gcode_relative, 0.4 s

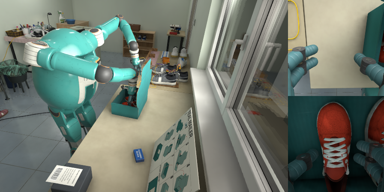R 359 150 795, 0 0 -100, -11 99 0, 60, tips 0 -38 145, 12 41 146, -12 37 146. L 299 390 915, 21 3 -98, 14 -99 -1, 58, tips 0 38 145, 12 -37 146, -12 -38 146. Base. Camera 799 -830 1476, -29 82 -49, 93 37 6

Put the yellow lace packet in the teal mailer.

T1 G91 G1 X0.9 Y-8.8 Z70.5 A0.0 B0.0 C0.0 S70.7
T1 M100 (thumb) 0.0 -8.8 0.0
T1 M100 (index) 0.0 5.3 0.4
T1 M100 (middle) 0.0 8.5 0.0
T2 G91 G1 X0.0 Y0.0 Z0.0 A0.0 B0.0 C0.0 S58.3
